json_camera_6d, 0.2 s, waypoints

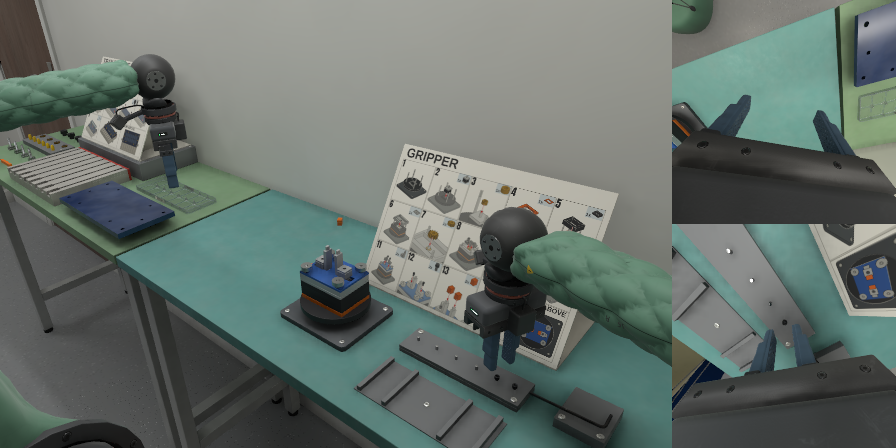R 252 205 826, 5 89 46, 91 -23 34, 24. L -356 -109 1168, 5 89 46, -29 -43 86, 88. Camera 1487, -5 -89 -46
{"right": {"position": [0.252, 0.205, 0.826], "rotation": [-0.408, -0.402, 0.820, 0.912, -0.227, 0.342], "gripper": 0.024}, "left": {"position": [-0.356, -0.109, 1.168], "rotation": [-0.956, 0.179, -0.234, -0.290, -0.427, 0.857], "gripper": 0.088}}

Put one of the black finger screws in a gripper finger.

{"right": {"position": [0.256, 0.212, 0.826], "rotation": [-0.407, -0.400, 0.821, 0.912, -0.227, 0.342], "gripper": 0.024}, "left": {"position": [-0.355, -0.109, 1.168], "rotation": [-0.956, 0.178, -0.234, -0.290, -0.426, 0.857], "gripper": 0.088}}
